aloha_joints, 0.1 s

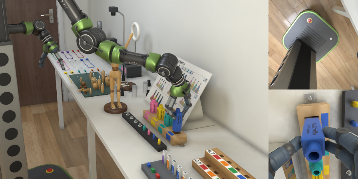R joints 60 28 57 31 -59 125, 417 -707 124, -3 2 -100, -97 26 3, 25, tips 0 -21 144, 12 21 146, -12 21 146. L joints -1 -43 132 34 -67 119, 235 159 169, 0 0 -100, 57 -82 0, 126, tips 0 75 145, 12 -74 147, -12 -74 147. Torso joints 754. Base. Camera -507 -1597 697, 57 74 -34, 79 -61 1
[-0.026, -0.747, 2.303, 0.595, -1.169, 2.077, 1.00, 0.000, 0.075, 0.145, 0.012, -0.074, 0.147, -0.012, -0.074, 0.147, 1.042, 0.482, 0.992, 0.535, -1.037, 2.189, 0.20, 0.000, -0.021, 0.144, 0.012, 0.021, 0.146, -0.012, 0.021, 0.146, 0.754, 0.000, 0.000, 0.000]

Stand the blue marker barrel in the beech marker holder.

[-0.026, -0.747, 2.303, 0.595, -1.169, 2.076, 1.00, 0.000, 0.075, 0.145, 0.012, -0.074, 0.147, -0.012, -0.074, 0.147, 1.041, 0.489, 0.955, 0.540, -1.008, 2.182, 0.08, 0.000, -0.010, 0.141, 0.012, 0.011, 0.143, -0.012, 0.011, 0.143, 0.754, 0.000, 0.000, 0.000]
